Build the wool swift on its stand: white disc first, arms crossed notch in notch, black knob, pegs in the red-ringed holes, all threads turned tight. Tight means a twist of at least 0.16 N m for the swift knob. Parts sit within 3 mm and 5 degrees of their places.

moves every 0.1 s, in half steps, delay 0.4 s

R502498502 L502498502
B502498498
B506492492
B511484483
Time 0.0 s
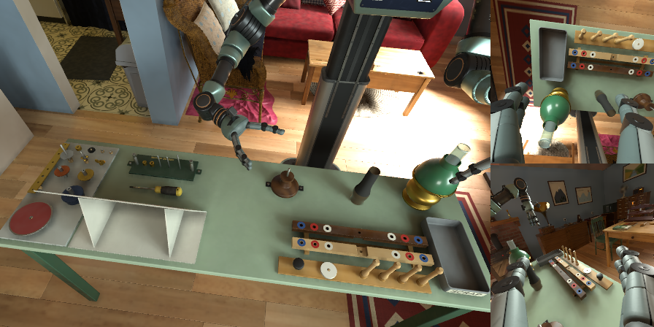C550 R521649393576507435435517426126t500425646i512574647m488574647e509609496 L661639359500600500400500506126t500575645i512426647m488426647e668607434

B517475474
B522468466
B527460458
L494498502 B531453452
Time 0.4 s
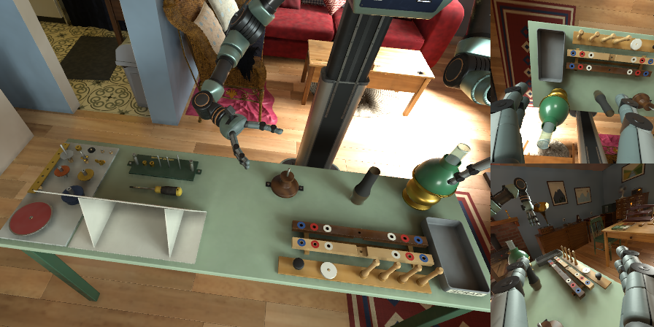C550 R519649394575507434434517427126t500425646i512574647m488574647e507609495 L657639358500600500400500507126t500575645i512426647m488426647e666607433

B534448447
B536445443
B537442440
B539440438
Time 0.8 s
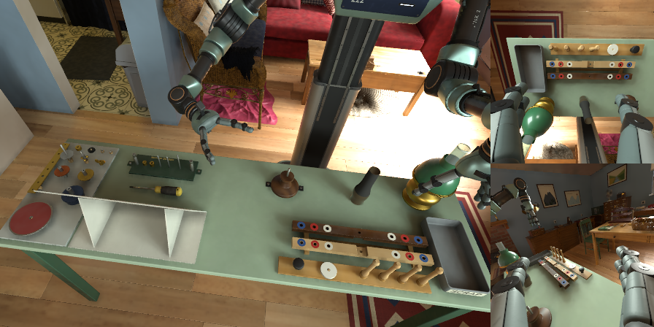C550 R492649396568507427427517434126t500425646i512574647m488574647e494610498 L627640346500600500402500518126t500575645i512426647m488426647e646607421

B540438436
B539439436
B538441438
B536444442
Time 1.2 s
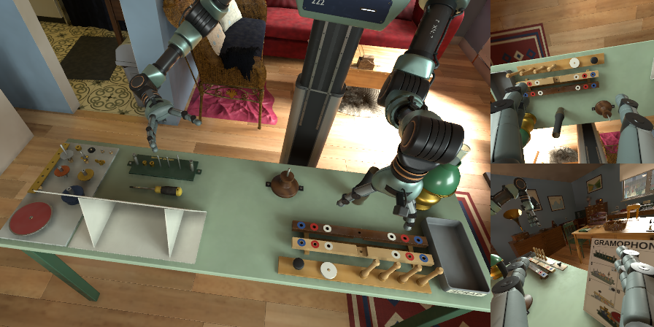C550 R451650406555507417417517447126t500425646i512574647m488574647e470609507 L575640335500600500406500534126t500575645i512426647m488426647e608607406

B535448445
B531453451
B526461458
B522467465
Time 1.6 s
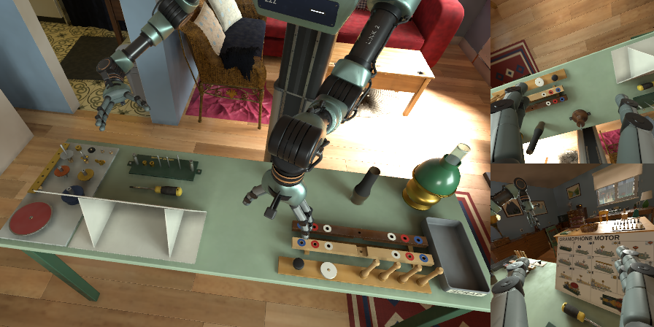C550 R408650425539507408409517463126t500425646i512574647m488574647e446609521 L518640332501600500413500550126t500575645i512426647m488426647e564607397

B517475473
B512484483
B506492491
hold
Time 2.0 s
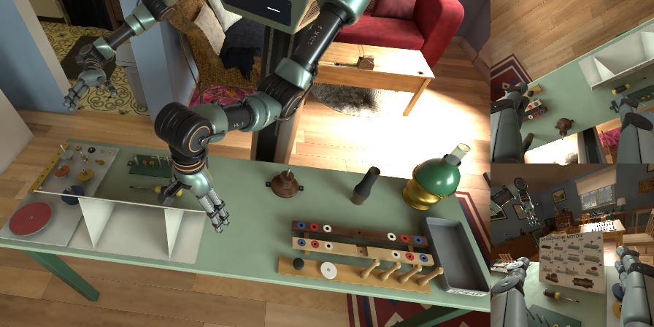C550 R380650444526507404405517475126t500425646i512574647m488574647e429609535 L476639338501600500421500561126t500575645i512426647m488426647e528607395

hold
hold
hold
hold
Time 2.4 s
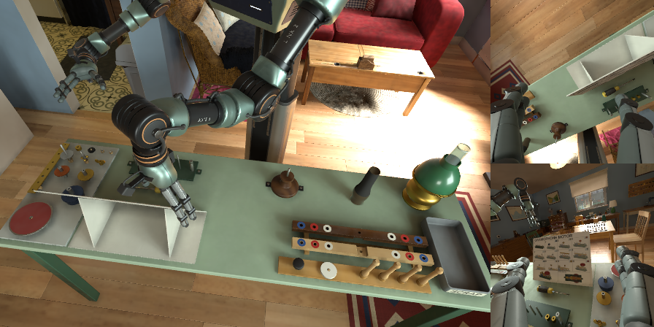C550 R371650451522507403404517479126t500425646i512574647m488574647e423609541 L462639341501600500424501565126t500575645i512426647m488426647e514607396

hold
hold
hold
R508494500
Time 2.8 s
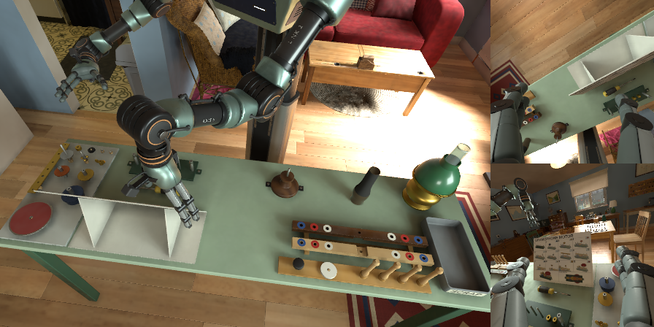C550 R372649451522507403404517480126t500425646i512574647m488574647e423609540 L463639340500600500424500564126t500575645i512426647m488426647e514607396

hold
R502498500 L506500500500502500500t500494500i500506500m500506500
L512504501500506500500t500488500i500512500m500512500
L526512499500512500500t500488500i500512500m500512500
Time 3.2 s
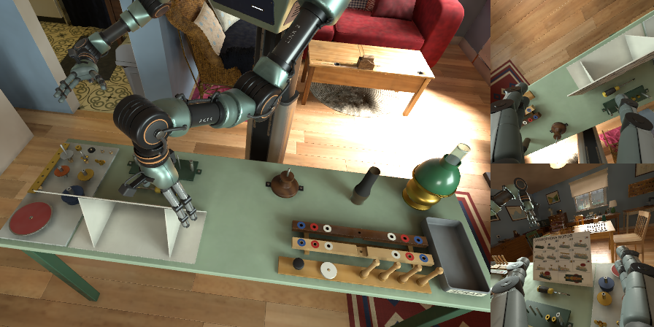C550 R371650451522507403404517479126t500425646i512574647m488574647e422609540 L463639340500600500424500564126t500575645i512426647m488426647e514607396

L554526497500520500500t500490500i500511500m500511500
L578538494500524500500t500493500i500511500m500511500
L597548493500524500500t500495500i500511500m500511500
L603550492500524502500t500495500i500511500m500511500
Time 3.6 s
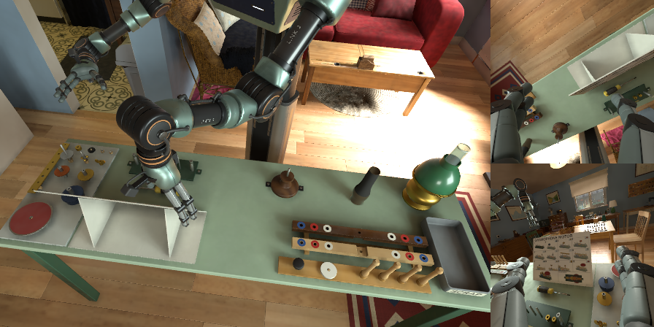C550 R371650451522507403404517479126t500425646i512574647m488574647e422609540 L464640340500600500425500567114t500566646i512435647m488435647e514608396

L605554492500524500500t500494500i500511500m500511500
L605554494500522500500t500492500i500511500m500511500
L601552494500520500500t500492500i500504500m500504500
L603554494500520500500t500491500i500505500m500505500
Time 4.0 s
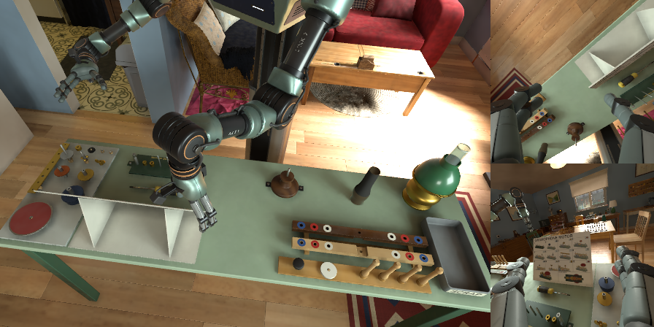C550 R372649451522507403404517479126t500425646i512574647m488574647e422609540 L479648339500600500437500578092t500557646i512448647m488448647e526615397

L603554494500520500500t500491500
L603554494500520500500t500499500i500504500m500504500
L601554494500520500500i500501500m500501500
L601554494500520500500t500497500
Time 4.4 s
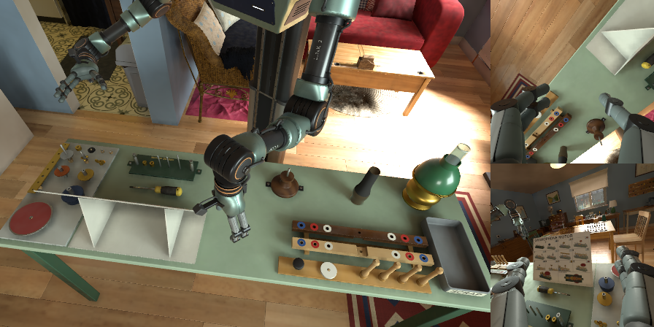C550 R371650451522507403404517479126t500425646i512574647m488574647e422610540 L500660338500600500450500587073t500549646i512458647m488458647e547621397

L603556494500522500500t500488499i500508499m500508499
L603556494500522500500t500500499i500500499m500500499
L599556493500520500500t500499500i500498500m500498500
L599558493500520500500t500502500
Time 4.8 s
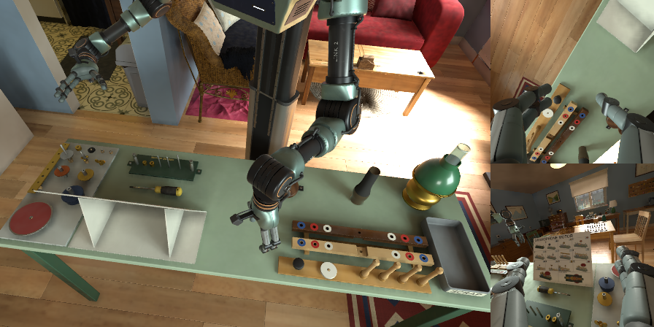C550 R372649451522507403404517479126t500425646i512574647m488574647e422610540 L521671336500600500463500593067t500545646i512461647m488461647e569621398

L599558493500520500500
L598558495500520500500
L600560496500522500500
L597562493500522502500
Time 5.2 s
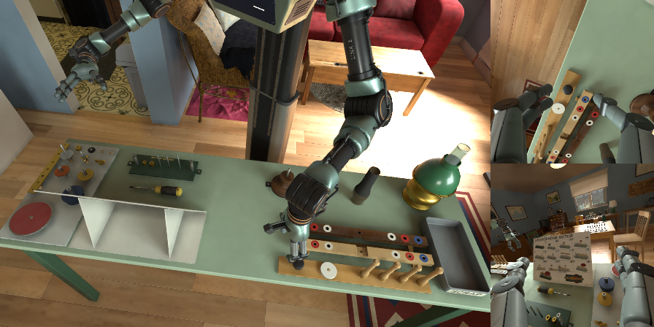C550 R372649451522507403404517479126t500425646i512574647m488574647e422610540 L541683335500600500478500597061t500541646i512462646m488462646e587615398

L595562493500524502500
L586562497498524500500
L564554498498522498500
L540544498500518500500
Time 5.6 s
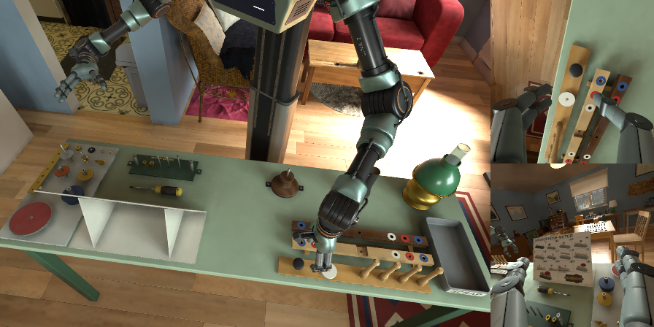C550 R372649451522507403404517479126t500425646i512574647m488574647e422610540 L561696334500600500493500600062t500540646i512461647m488461647e597610399

L518530499500510500500
L506516500
L502506502
L500502502
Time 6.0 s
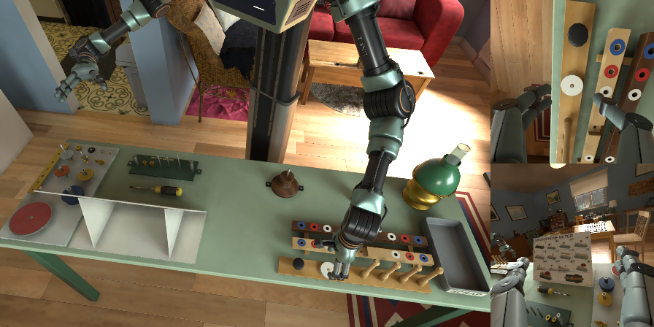C550 R372649451522507403404517479126t500425646i512574647m488574647e422610540 L577708332500600500509500600062t500540646i512461647m488461647e598609399

L500500502
hold
hold
L500504502
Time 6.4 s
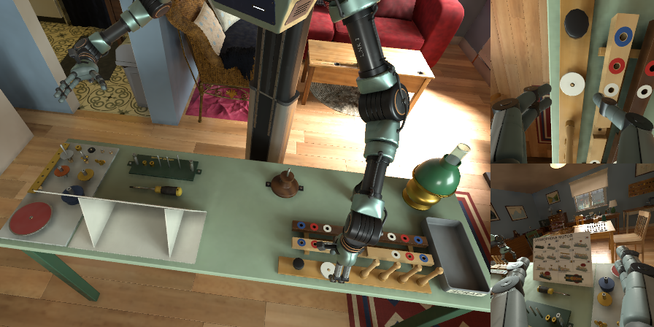C550 R372649451522507403404517479126t500425646i512574647m488574647e422610540 L578711332500600500511500599062t500540646i512461647m488461647e595611398

L498522504
L498540504
L500550504
L500546502
L500534502
